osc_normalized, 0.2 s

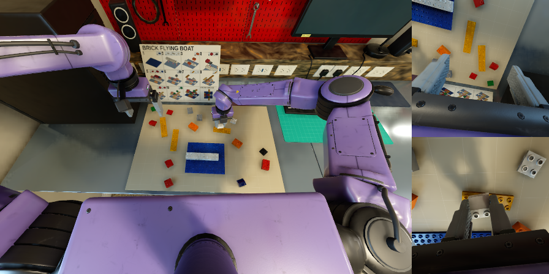R 505 -87 61, 0 0 -100, 11 -99 0, 30. L 411 200 300, 0 0 -100, 0 100 0, 94. Base. Head -1 63. Camera 113 -1 684, 45 -1 -89, -2 -100 0

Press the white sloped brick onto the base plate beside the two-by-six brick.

[-0.181, 0.000, 0.027, 0.001, -0.004, -0.448, 0.56, 0.000, 0.000, 0.000, 0.000, 0.000, 0.000, -1.00, 0.000, 0.000, 0.000, 0.000, 0.000]
